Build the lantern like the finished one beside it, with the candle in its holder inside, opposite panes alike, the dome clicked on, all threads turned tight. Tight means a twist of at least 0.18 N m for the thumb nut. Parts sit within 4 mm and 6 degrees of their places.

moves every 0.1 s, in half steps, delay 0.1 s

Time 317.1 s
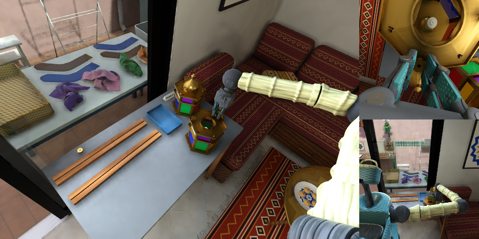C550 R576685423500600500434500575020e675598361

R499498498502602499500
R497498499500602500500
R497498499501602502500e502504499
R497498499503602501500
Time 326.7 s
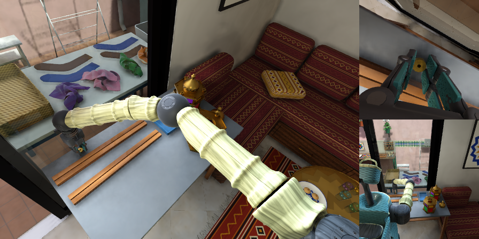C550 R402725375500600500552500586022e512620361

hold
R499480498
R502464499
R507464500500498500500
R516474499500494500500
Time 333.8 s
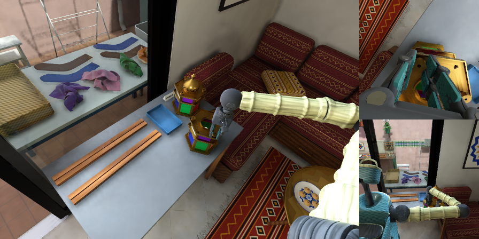C550 R568684389500600500409500543022e682604355

R499498498500602500500
R499498498500602500500
R499498498500602500500
R499500498500602500500
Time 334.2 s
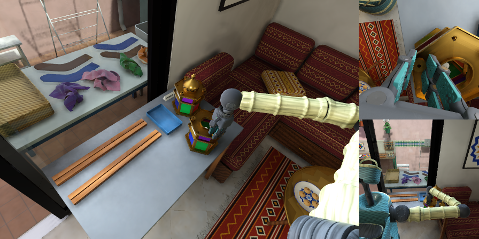C550 R568684389500600500475500597022e682604355

R499498498500602500500
R499498498500602500500
R499498498500602500500
R499498498500600500500
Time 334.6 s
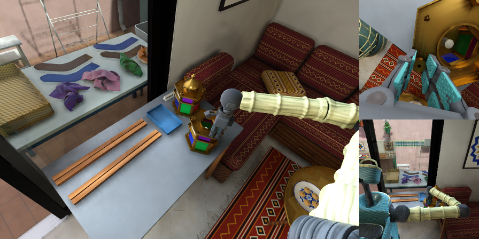C550 R568684389499600500542500591022e682604355

R499498498500600500500
R499500498500602500500
R499500498500602500500
R499498498500602500500
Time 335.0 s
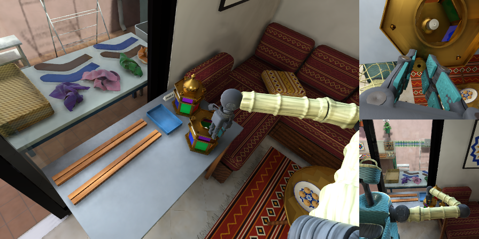C550 R568684389499600500597500526022e682604355

R499498498499602498500
R499498498500602500500
R499500498500602500500
R499500498500602500500
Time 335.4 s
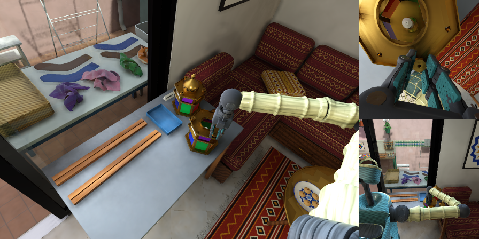C550 R568684389500600500586500450022e682603355

R499500498500602500500
R499498498500602500500
R499498498500598500500
R499498498500572500500
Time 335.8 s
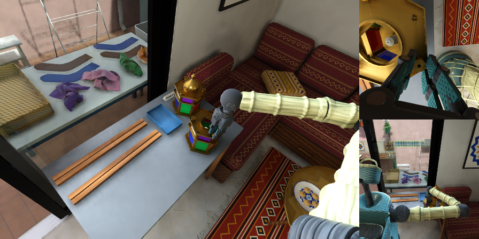C550 R568684389500600500527500404022e682603355

R499500498500542500511
R499498498500510500500
R499498498500480500500
R499500498500446500500
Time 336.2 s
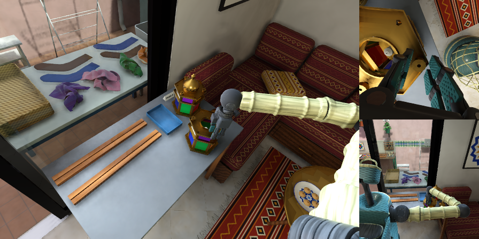C550 R568684389500600500516500401033e682603355

R499500498500418500500
R500498500500404500500
R499498498500402500500
R499500498500402500500
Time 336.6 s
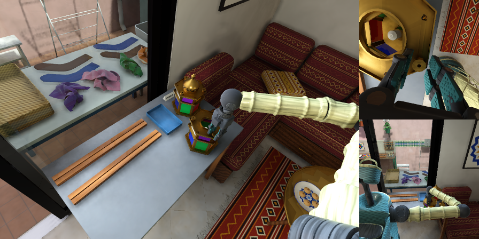C550 R568684389500600500575500434033e682603355

R499500498500402500500
R500498500500402500500
R499498498502402499500e501504502
R499500498502402499500
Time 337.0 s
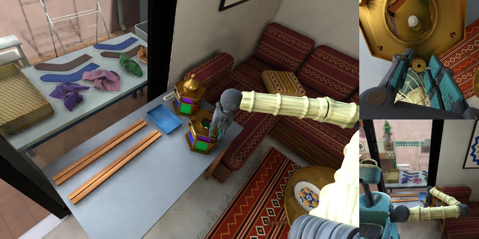C550 R568684389500600500600500504033e682604355

R499500498500402500500
R498498501500402500500
R500498500500402500500
R499498498500402500500
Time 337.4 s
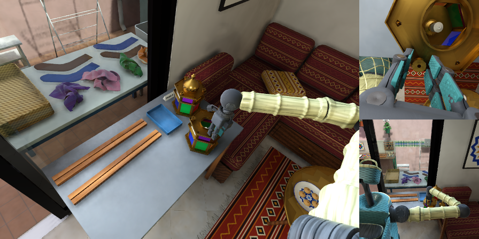C550 R568684389500600500570500571033e682604355

R499500498500402500500
R499500498500402500500
R499500498500402500500
R499498498500402500500
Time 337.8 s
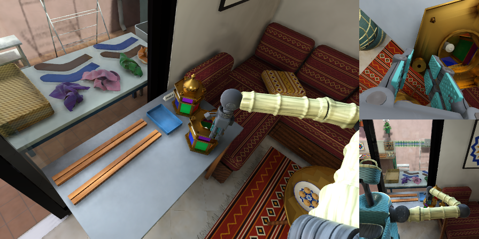C550 R568684389499600500502500600033e682604355

R499498498502402499500
R499498498502402499500
R499500498500402500500
R500500500500404500500
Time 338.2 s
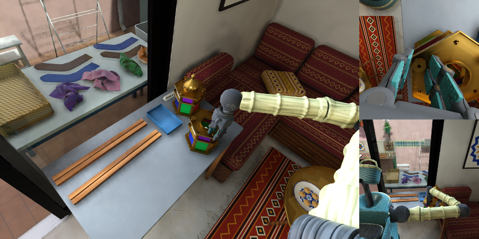C550 R568684389500600500433499574033e682603355

R500498500500404500500
R499498498500402500500
R499500498500402500500
R499500498500402500500
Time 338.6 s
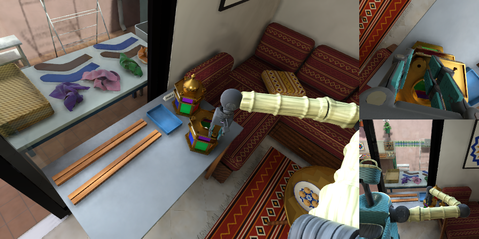C550 R568684389500600500400500509033e682603355

R499498498500402500500
R499498498500402500500
R499500498500402500500
R500500500500402500500
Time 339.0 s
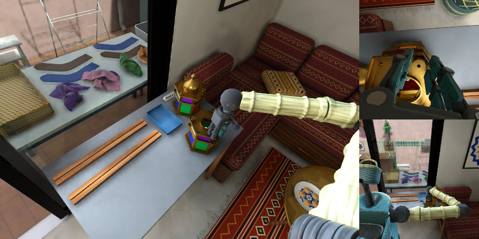C550 R568684389500600500421500438033e682603355

R500498500500418500500
R499498498500448500500
R499498498502472499500
hold
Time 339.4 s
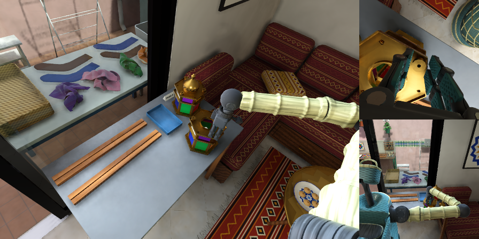C550 R568684389500600500454500411033e682603355

R499500498
R499500498500502500486
hold
hold
